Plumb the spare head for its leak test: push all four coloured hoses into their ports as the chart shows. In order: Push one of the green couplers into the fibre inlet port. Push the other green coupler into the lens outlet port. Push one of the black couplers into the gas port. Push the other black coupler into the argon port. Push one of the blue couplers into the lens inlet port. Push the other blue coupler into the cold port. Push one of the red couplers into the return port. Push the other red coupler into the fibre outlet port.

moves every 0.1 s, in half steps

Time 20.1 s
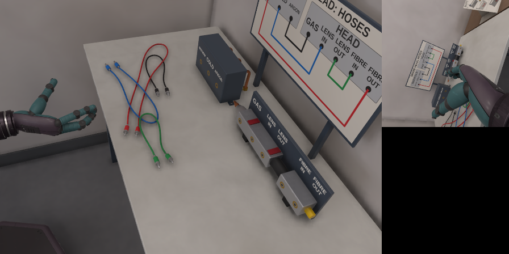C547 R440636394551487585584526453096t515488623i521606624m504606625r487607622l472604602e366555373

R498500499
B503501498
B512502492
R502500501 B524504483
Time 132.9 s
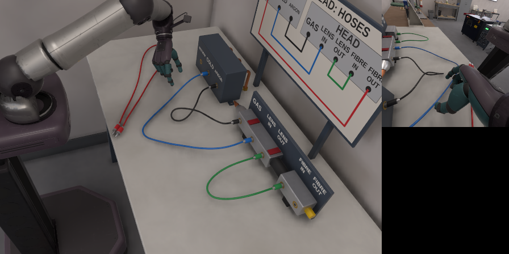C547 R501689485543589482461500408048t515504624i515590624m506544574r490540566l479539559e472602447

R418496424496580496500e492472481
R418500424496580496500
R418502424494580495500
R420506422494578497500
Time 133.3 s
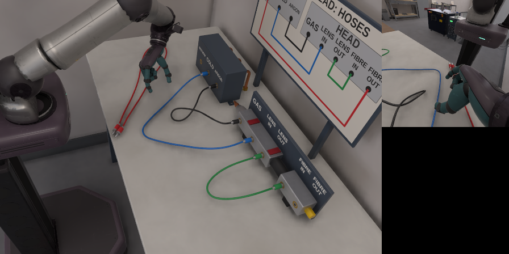C547 R486689471532587462423501436048t515504624i515590624m506544574r490540566l479539559e471597442

R422512425494578497500e519492436
R424520425494580499500e520496428
R426526425494580499500e519496426
R428536427494580499500e522508416
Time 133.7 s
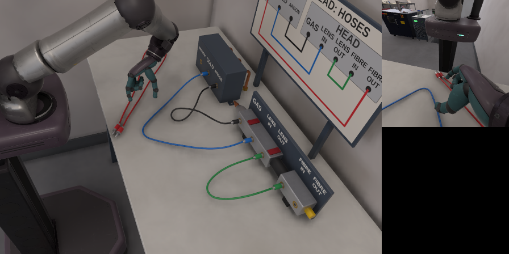C547 R473693457512585448403500478048t515504624i515590624m506544574r490540566l479539559e474595430

R431546430494578499500e530528395
R443556437494574501500e538554381
R458560447494568501500e536568381
R472556461496556502500e528568396
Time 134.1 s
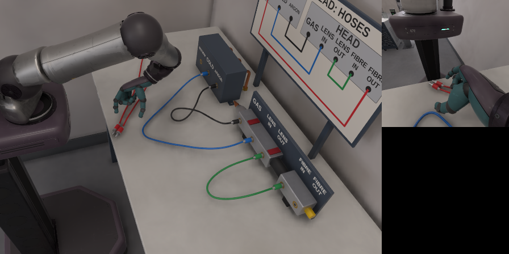C547 R463702447488582444402501521048t515504624i515590624m506544574r490540566l479539559e480602411

R485548474498542502500e521566418
R491532487500526502500
hold
hold
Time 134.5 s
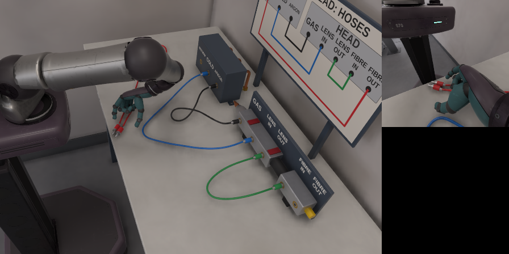C547 R461708444479582446407500536048t515504624i515590624m506544574r490540566l479539559e483610401

hold
hold
R503496492503498492500
R506492485506496485500
R509488475511496475500
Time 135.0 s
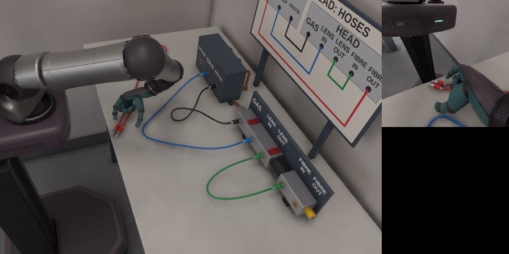C547 R462707443483583447406503535048t515504624i515590624m506544574r490540566l479539559e482608400

R510490467515496472500
R514506463519496472500
R520522462519496478500
R536528464
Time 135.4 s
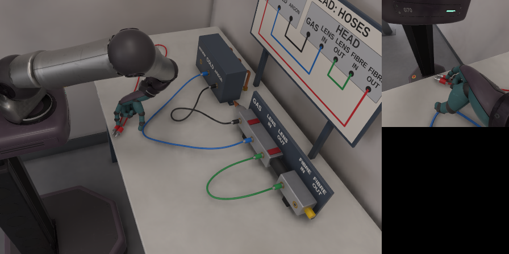C547 R465708438498590456407514534048t515504624i515590624m506544574r490540566l479539559e477600392

R552522466507498493500
R556514472502500496500
R549514473i499491501
R533514480i498484503
